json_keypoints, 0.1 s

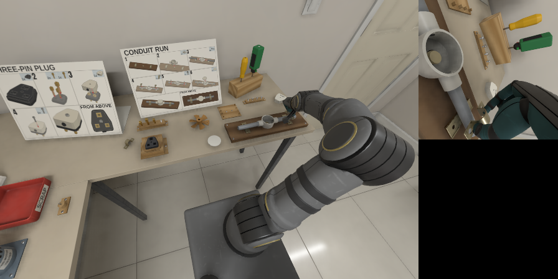R 434 -363 66, 0 -49 -87, 100 -1 1, 11, tips 13 23 104, 13 54 105, 6 37 53. Base. Head -16 53. Camera 11 138 578, 58 -16 -80, -27 -96 0
{"arm": {"points": [433.2, -304.5, 171.1, 418.4, -362.7, 66.1, 449.0, -363.1, 66.5], "thumb": [12.9, 22.5, 103.9], "index": [13.2, 54.1, 105.0], "middle": [5.7, 37.3, 53.1]}, "base": [0.0, 0.0, 0.000], "head": [-0.272, 0.923]}

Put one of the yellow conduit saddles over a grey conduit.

{"arm": {"points": [433.7, -304.8, 162.9, 424.2, -363.1, 58.0, 444.2, -363.3, 58.2], "thumb": [13.7, 31.8, 101.8], "index": [14.7, 44.5, 102.3], "middle": [5.7, 36.8, 53.4]}, "base": [0.1, -0.2, 0.000], "head": [-0.274, 0.923]}
